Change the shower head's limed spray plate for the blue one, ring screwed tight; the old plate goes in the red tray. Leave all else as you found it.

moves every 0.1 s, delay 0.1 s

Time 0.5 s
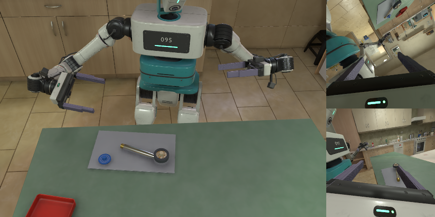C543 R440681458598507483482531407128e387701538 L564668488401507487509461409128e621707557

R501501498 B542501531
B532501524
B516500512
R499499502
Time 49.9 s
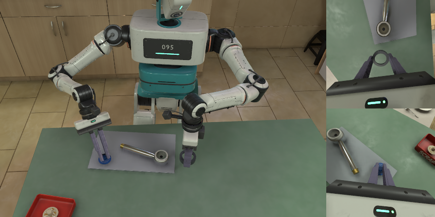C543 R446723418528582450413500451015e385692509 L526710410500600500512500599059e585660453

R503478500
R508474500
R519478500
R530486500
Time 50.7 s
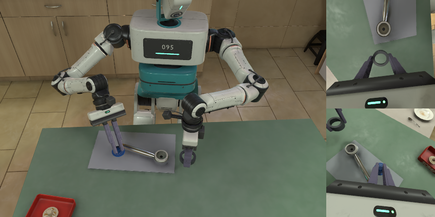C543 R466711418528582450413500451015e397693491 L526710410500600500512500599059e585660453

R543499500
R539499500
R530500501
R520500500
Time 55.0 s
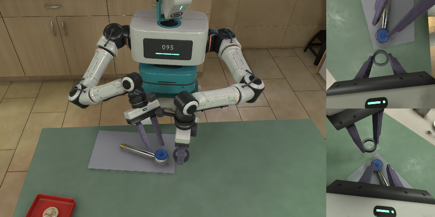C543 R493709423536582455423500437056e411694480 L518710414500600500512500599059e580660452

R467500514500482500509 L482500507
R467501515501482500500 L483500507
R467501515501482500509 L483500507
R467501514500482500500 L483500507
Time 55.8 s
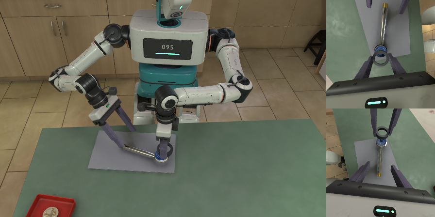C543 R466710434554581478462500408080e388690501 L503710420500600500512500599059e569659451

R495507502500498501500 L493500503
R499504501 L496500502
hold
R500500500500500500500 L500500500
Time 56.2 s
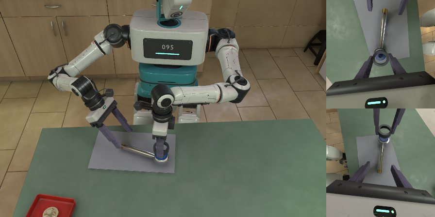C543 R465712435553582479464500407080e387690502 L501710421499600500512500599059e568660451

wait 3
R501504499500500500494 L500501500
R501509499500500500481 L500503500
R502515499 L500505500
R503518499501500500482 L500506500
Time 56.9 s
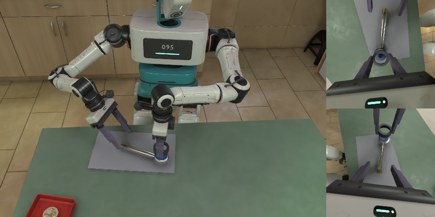C543 R465714434553582479464500407070e388690503 L501711421500600500512500599059e568660451

R505518499 L500507500
R507516498500500500493 L500508500
R507514497 L500507500
R507512497500500500497 L500506500
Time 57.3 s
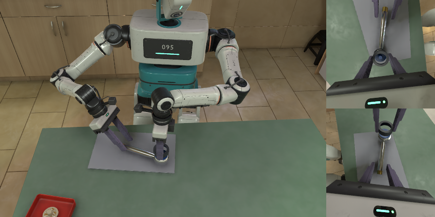C543 R468722434553582480464500407045e389694503 L501714421500600500512500599059e568662451

R505509498 L500505500
R503505499 L500503500
R502502499
L500501500
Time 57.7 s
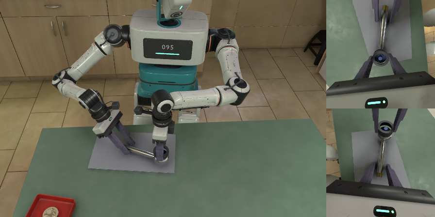C543 R470726433553582480464501407042e391695503 L501716421499600500512500599059e568662451

hold
R500500500500500500460
R500500500500500500460
R500500500500500500460
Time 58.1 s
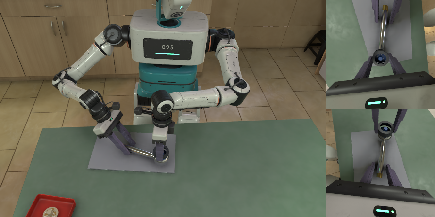C543 R470726433553582480464501407042e391695503 L501716421500600500512500599059e568663452

hold
R500500500500500500470
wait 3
L501500499
L501500498
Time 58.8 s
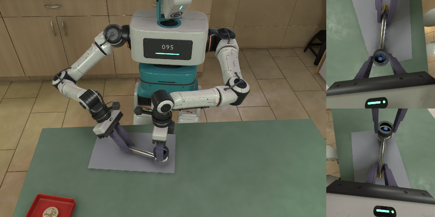C543 R470726433553582480464500407023e391695503 L501716420500600500512500599059e568663452

L501501498
L500502499
L500503500
L500504500
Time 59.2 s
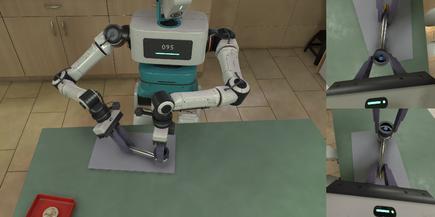C543 R470726433553582480464500407023e391695503 L501717420500600500512500599059e568663452

L500505500
L500504500
L500503500
L500503500
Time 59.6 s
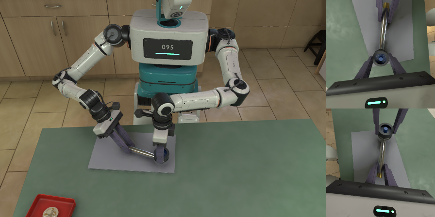C543 R470726433553582480464500407023e391695503 L501719420500600500512500599059e569664452

hold
L500501500
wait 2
L500501500500514500500
L500501500500530500500
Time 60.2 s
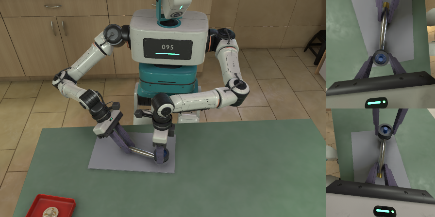C543 R470726433554582479464500407023e391695503 L501719420500600500515500599059e568664452

L500501500500543500500
L500501500500550500500
L500501500500553501500
L500501500500554501500
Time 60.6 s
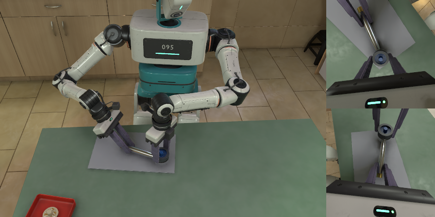C543 R470726433554582480463501407023e391695503 L501719420500600500565500576059e568663452

L500501500499554501500
L500501499499554501500
L499501499500554501500
L499501499500554501500
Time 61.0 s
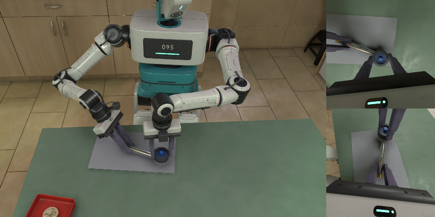C543 R470726433553582479463500407023e391695503 L502719420500600500600500494059e569661451

L499501499500554501500
L499501500500554501500
L499501500500554501500
L499501500500554501500
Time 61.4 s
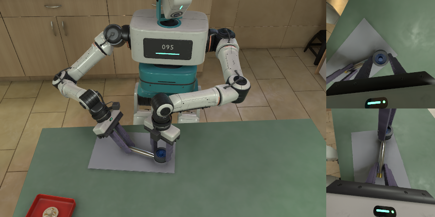C543 R470726433554582480463501407023e391695503 L502719420501600500565499424059e569659451

L499501500501554501500
L499501500501554501500
L499501500501554501500
L499501500501554501500
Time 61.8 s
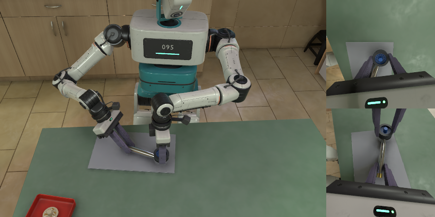C543 R470726433554582480463501407023e391695503 L502719420501600499499500400059e569659451

L499501501501554501500
L499501501500554501500
L499501501500554500500
L499501501501554500500
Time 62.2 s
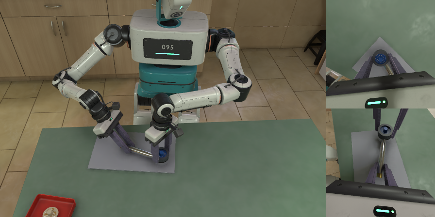C543 R470726433553582479464500407023e391695503 L502720420500600499420499440059e570658451

L499501501501554500500
L499501501500554500500
L499501501500554500500
L500501501500553500500
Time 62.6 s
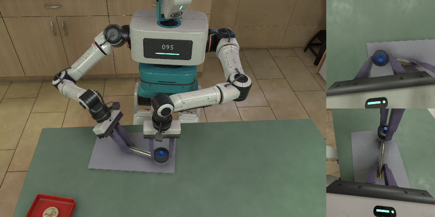C543 R470726433553582479464500407023e391695503 L501720420500600499401500516059e569657451

L500501501500546500500
L500501501500536500510
L500501501500521500500
hold
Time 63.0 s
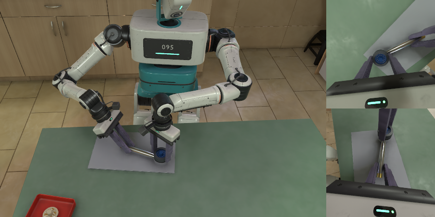C543 R470726433553582479464500407023e391695503 L501720420500600499429500571059e570657451

hold
hold
L500500499500500500500
L500500499500498500500
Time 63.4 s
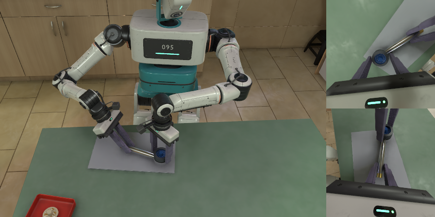C543 R470726433554582480464501407023e391695503 L501720420500600500431500573069e569657451

L500500500500485500500
L500500500500470500500
L501499500500457500500
L500499500500449500500
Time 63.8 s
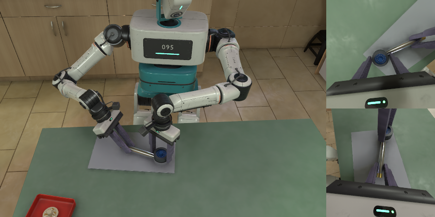C543 R470726433554582480464501407023e391695503 L501720420500600500412500548069e570657451

L500500500500446500500
L500500500501445500500
L500500500501445500500
L500500500500445500500e499506500
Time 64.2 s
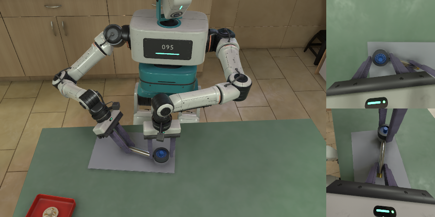C543 R470726433554582480464501407023e391695503 L501720420500600500405500469069e569657451

L500500500500445500500
L500500500500446500500
L500500500500446499500
L500500500500445500500
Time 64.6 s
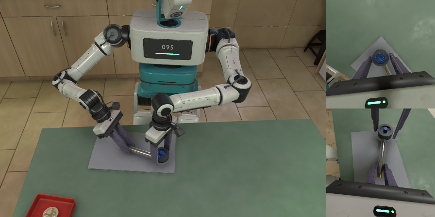C543 R470726433554582480464501407023e391695503 L501720420500600500449500414069e569659451

L500500500500445500500
L501500500500445500500
L500500500500445500500
L500500500500445500500
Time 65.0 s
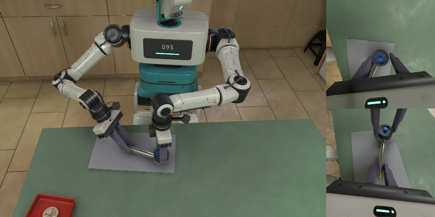C543 R470726433554582480464501407023e391695503 L501720420500600500538500408069e569660451

L500500500500445500500
L500500500500446500500
L500500500500446500500
L500500500501445500500
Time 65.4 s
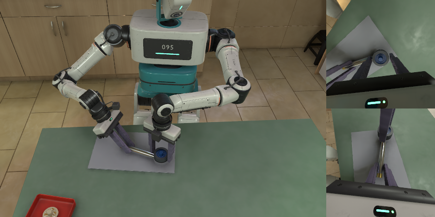C543 R470726433554582480464501407023e391695503 L501720420500600500594500465069e569661451

L500500500501445500500
L500500500500445499500
L500500500500445499500
L500499500500445500500
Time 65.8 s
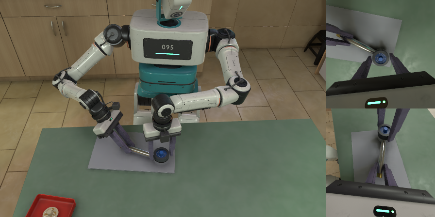C543 R470726433554582480464501407023e391695503 L501720420500600500589500546069e569662451

L500499500500445500500
L500500500500447500500
L500500500501454500500e499507501
L500500500501463500500
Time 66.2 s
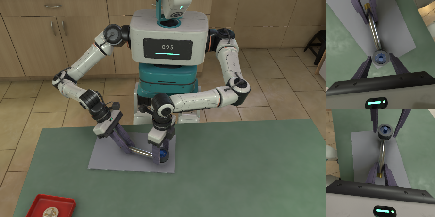C543 R470726433554582480464501407023e391695503 L501719420499600500529501596069e569664452

L500501500500478499500
hold
hold
L500500500500501500460
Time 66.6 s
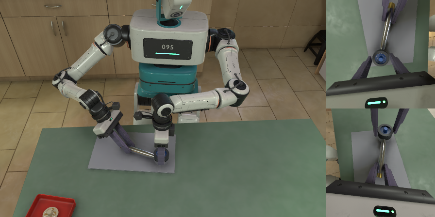C543 R470726433554582480464501407023e391695503 L501720420500600500502500600069e568664452

L500500500500500500460
L500500500500500500460
hold
L500499500500500500490
L500500500500500500490
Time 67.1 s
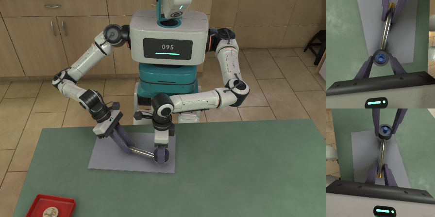C543 R470726433554582480464501407023e391695503 L501720420500600500502500600059e568664452

L500500500500500500490
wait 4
L500500500500515500500
L500500500500532500500
L500500500500544501500
L500500500500550501500
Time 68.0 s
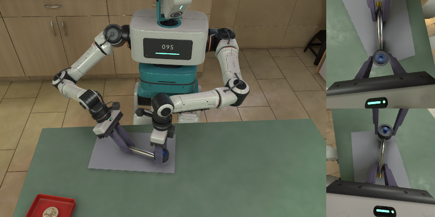C543 R470726433553582480464501407023e391695503 L501720420500600500542500591059e569663452

L500500500500554500500
L500500500500555500500
L500500500500555501500
L500500500500555501500
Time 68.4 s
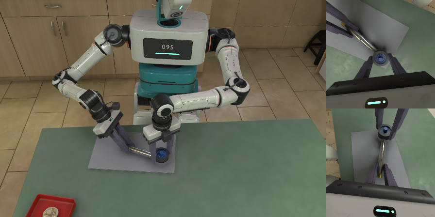C543 R470726433553582480464501407023e391695503 L501720420500600500595500532059e569662451

L499500500500555501500
L499500500500555501500
L499500500500555501500
L499500500500555501500
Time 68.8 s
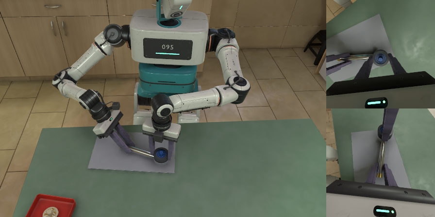C543 R470726433553582480464501407023e391695503 L502720420501600500587499451059e569660451

L499500500500555501500
L499500500500555501500
L499500500501554501500
L499500500501554501500
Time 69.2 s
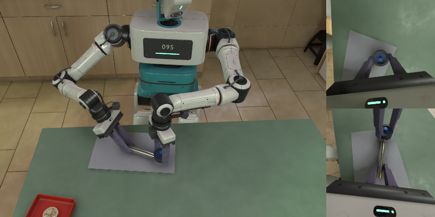C543 R470726433553582480463501407023e391695503 L502720420501600500524499403059e569659451

L499500500501555501500
L499500500501555501500
L500500501500555501500
L500500501500555501500
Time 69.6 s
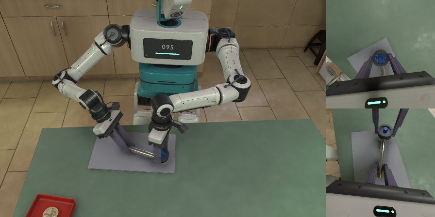C543 R470726433553582480464501407023e391695503 L501720420500600499445500417059e569658451

L500499500501555500500
L499499500501555500500
L500499500500555500500
L500500501500555500500
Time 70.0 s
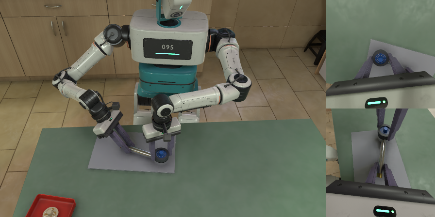C543 R470726433554582480464501407023e391695503 L501720420500600500401500485059e569657451

L500500500500555500500
L500499500500554500500
L500499500500547500500
L500499500500537500510
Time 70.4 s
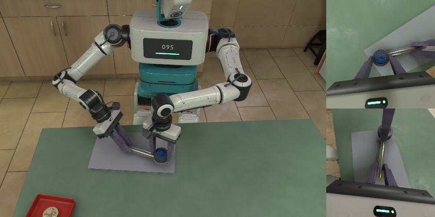C543 R470726433554582480464501407023e391695503 L501720420500600500419500558059e569657451

L500500500500521500500
hold
hold
L500499500500500500500
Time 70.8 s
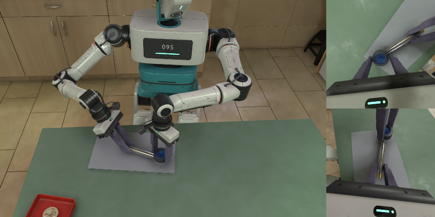C543 R470726433553582480464501407023e391695503 L501720420500600500431500573069e569657451

hold
L500500500500497500500
L500501500500485500500
L500501500500471500500
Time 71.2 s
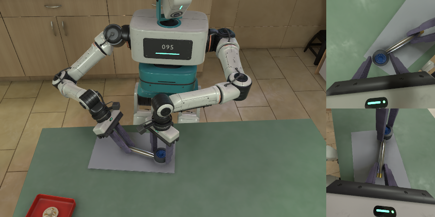C543 R470726433553582480464501407023e391695503 L501720420500600500425500566069e569657451

L500500500500458500500
L500500500500449500500
L500500500500445500500
L500500500501445500500
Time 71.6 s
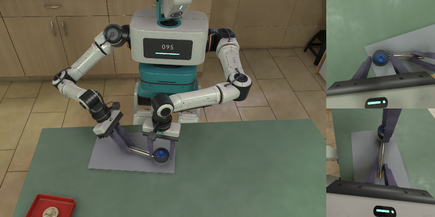C543 R470726433553582480464501407023e391695503 L501720420500600499400500500069e569657451

L500500501501446500500
L500500501500445500500e500505500
L500500500500445500500
L500500500500445500500
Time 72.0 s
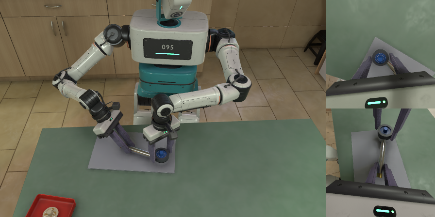C543 R470726433553582480464501407023e391696503 L501720420500600500432500427069e569659451

L500500499500445500500
L500500500500445500500
L500500500500445500500
L500500500501446500500
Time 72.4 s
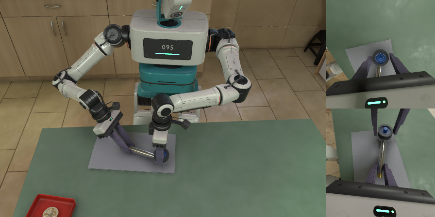C543 R470726433553582480464501407023e391695503 L501720420500600500509500400069e569659451

L500500500501446500500
L500500501500445499500
L500500500500445499500
L500500500500445500500
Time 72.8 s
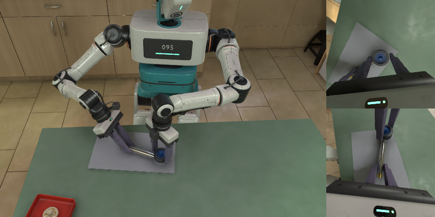C543 R470726433553582480464501407023e391695503 L501720420500600500579500439069e569660451

L500500500500445500500
L500500500500445500500
L500500500500446500500e499505500
L500500500500446499500
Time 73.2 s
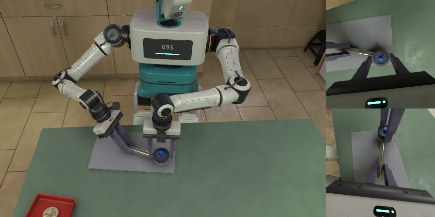C543 R470726433553582480464501407023e391695503 L501720420500600500599500516069e569661451

L500500500501445499500
L500500500500445500500
L500500500500445500500
L500500500500446500500
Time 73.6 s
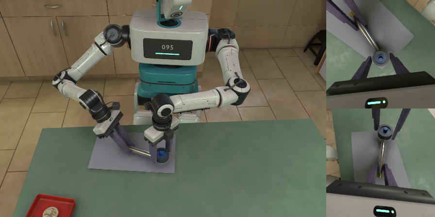C543 R470726433553582480464501407023e391695503 L501720420500600500563500578069e569662451

L500500500500453500500
L500500500500463500500
L500500500501479500500
hold
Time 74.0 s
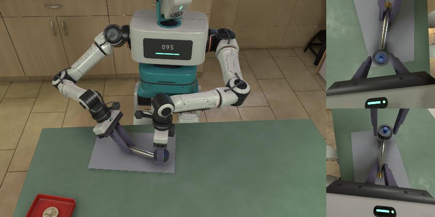C543 R470726433553582480464501407023e391695503 L501720420499600500503500600069e569664452

hold
L500500500500500499460
L500500500500500499460
L500500500500500500460
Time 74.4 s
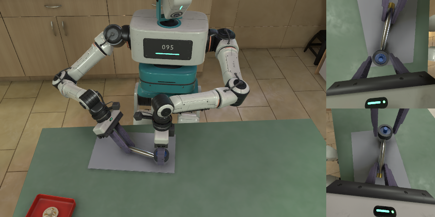C543 R470726433553582480464501407023e391695503 L501720420500600500502500600069e568664452

L500500500500500500460
L500500500500500500490
L500500500500500500490
L500500500500500500490
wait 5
L500500500500515500500
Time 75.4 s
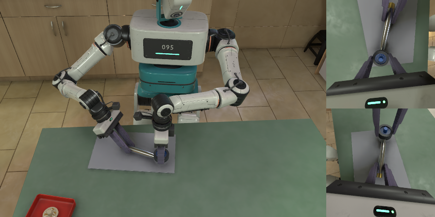C543 R470726433553582480464501407023e391695503 L501720420500600500502500600059e568664452

L500500500500532501500
L500500500500544501500
L500500500499550500500
L500500500499554501500
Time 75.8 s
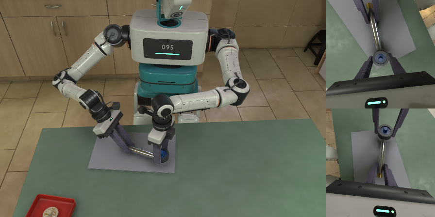C543 R470726433553582480464501407023e391695503 L501720420500600500559500581059e568662451

L500500499500555501500
L500500499500555501500
L500500499499555501500
L500500499499555501500
